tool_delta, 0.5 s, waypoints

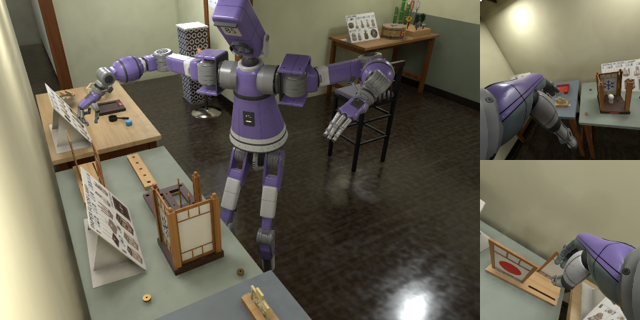R -703 765 1665, 0 100 0, -89 0 -46, 24, tips 15 27 124, 24 66 125, 6 66 126, -10 40 66. L 311 607 1210, -42 91 -1, 53 26 81, 96, tips 15 12 123, 21 -106 124, 4 -106 125, -13 -107 122. Base. Camera 1095, -1 51 86, 100 2 0

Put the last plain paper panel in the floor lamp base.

R498502501500500500499t500501500i500499500m500499500r500500500 L504500500500500500500 B482438508
